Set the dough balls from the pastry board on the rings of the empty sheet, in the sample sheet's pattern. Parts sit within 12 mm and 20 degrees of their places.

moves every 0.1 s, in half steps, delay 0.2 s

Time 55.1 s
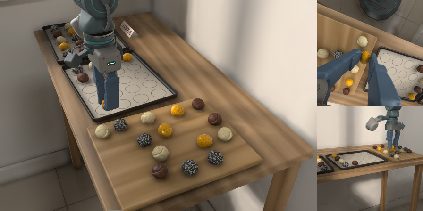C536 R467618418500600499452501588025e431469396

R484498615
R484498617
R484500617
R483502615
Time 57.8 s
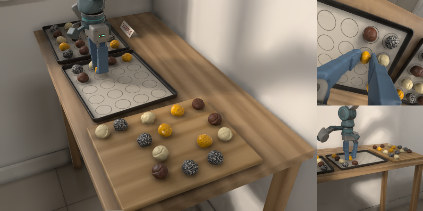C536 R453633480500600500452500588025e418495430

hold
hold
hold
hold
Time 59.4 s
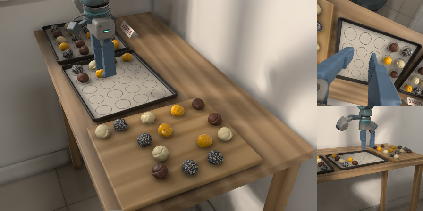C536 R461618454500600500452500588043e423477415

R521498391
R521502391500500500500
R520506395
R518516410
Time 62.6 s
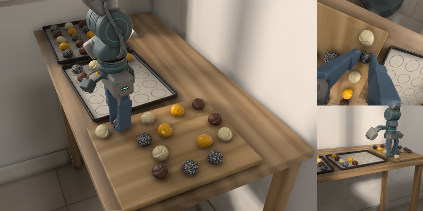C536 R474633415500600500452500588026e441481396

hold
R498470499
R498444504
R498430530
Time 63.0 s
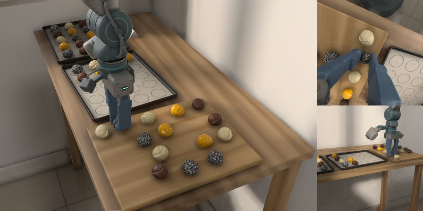C536 R474632415500600500452500588025e441481396

R495440561
R497458592
R497476608
R496488614
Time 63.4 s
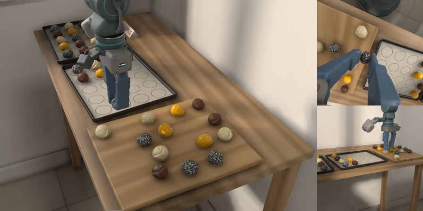C536 R473620423501600500452500588025e435473396

R494494613
R494496613
R496498614
R496500614
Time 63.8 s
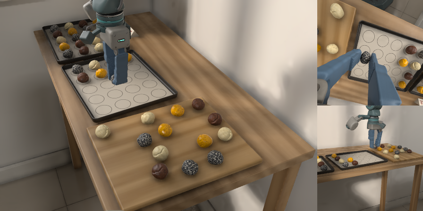C536 R470618446500600499452501588025e429476407

R496502614
R497506612
R497512608
R496524590
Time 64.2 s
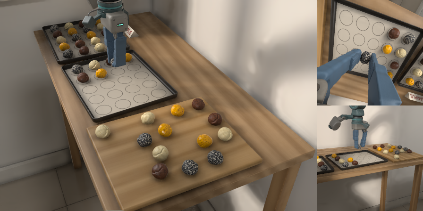C536 R468619469500600499452501588025e424484419

R495530566
R498526534
R499516513
hold
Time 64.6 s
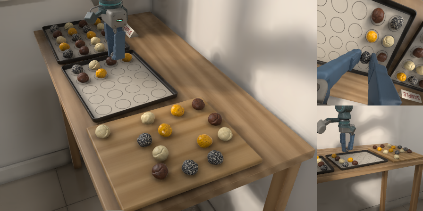C536 R466624486500600499452501588025e422497428

R499500497
hold
hold
hold
hold
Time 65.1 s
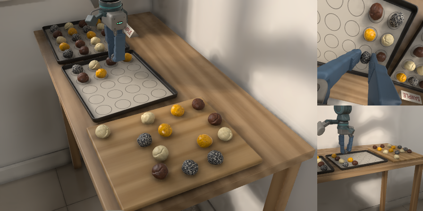C536 R466626487500600500452500588025e422500429

hold
R500496496
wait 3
R497518497
R497540497
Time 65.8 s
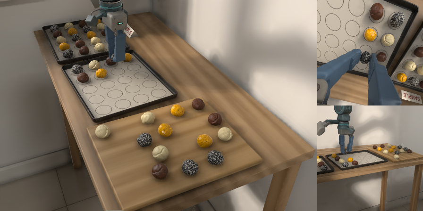C536 R466626487500600500452500588025e422500429

R497546497
R499532497
R499516497
R499506497500500500513
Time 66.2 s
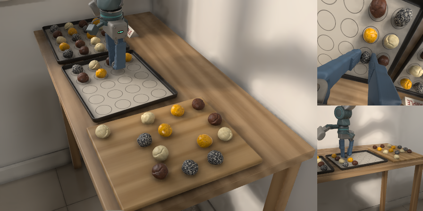C536 R466633487500600500452500588025e423504430

R499500497
hold
hold
hold
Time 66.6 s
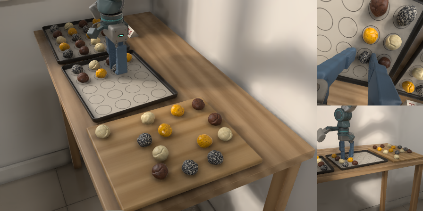C536 R466635487500600500452500588038e423507430

hold
hold
R498470499
R501442498
R515422480
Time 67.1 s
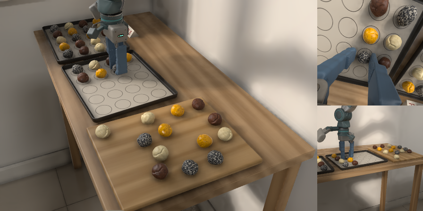C536 R466635487500600500452500588038e423507430

R532426453500500500505
R549444428
R560464413
R565482406
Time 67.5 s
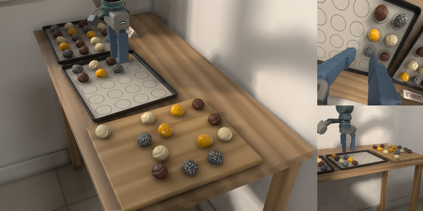C536 R469623483500600500452500588041e424497426

R568490405
R566494404
R566496404
R567496407
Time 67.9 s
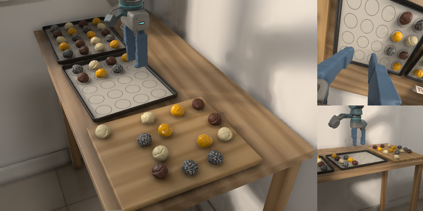C536 R483618467500600500452500588043e431491416

R567498407
R568498405
R566498404
R568496405
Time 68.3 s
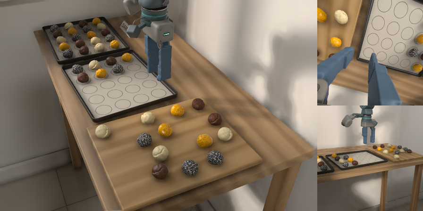C536 R499618449500600500452500588043e440492406

R567496407
R567498407
R565502406
R565504406
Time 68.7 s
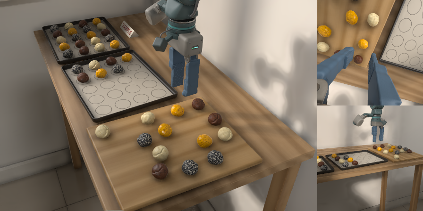C536 R514618431500600500452500588043e448495396

R564508408
R556514422
R542520440
R522518466
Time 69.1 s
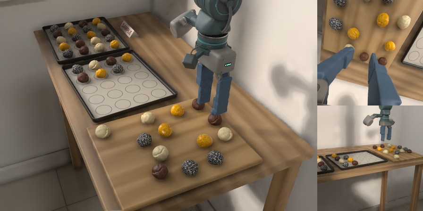C536 R529619414500600500452500588043e455502386

R508512486
R501504498
hold
hold
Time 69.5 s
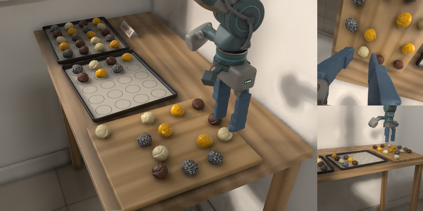C536 R536623406500600500452500588043e458509381

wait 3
R497496503
hold
hold
R496498500
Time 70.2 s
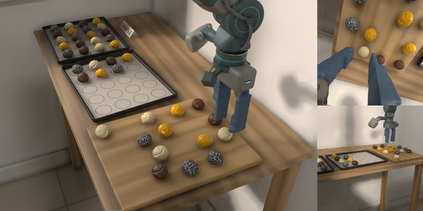C536 R536623406500600499452501588043e458509381

hold
hold
R498518499
R497540497
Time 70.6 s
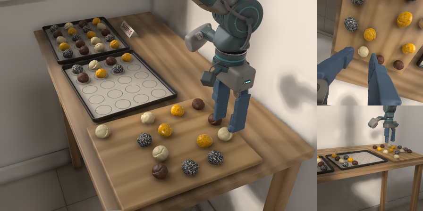C536 R536623406500600499452501588043e458509381

R495546496
R497532497
R499516497
R500508496500500500479
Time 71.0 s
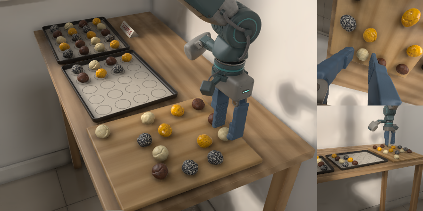C536 R536630406500600499452501588043e459514382

hold
R499498497
R498496499
hold
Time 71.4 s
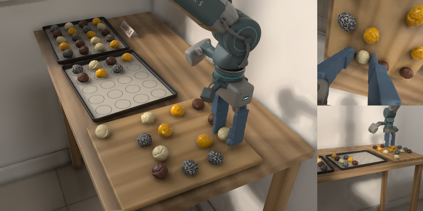C536 R536633405500600499452500588035e460517381

hold
hold
hold
hold
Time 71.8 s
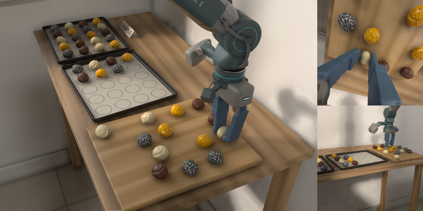C536 R536633405500600499452500588027e460517381

hold
R498470499
R496442505
R484428528
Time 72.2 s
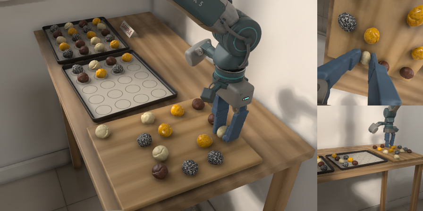C536 R536633405500600499452500588026e460517381

R465438555
R452456579500500500500
R447472592
R443488600
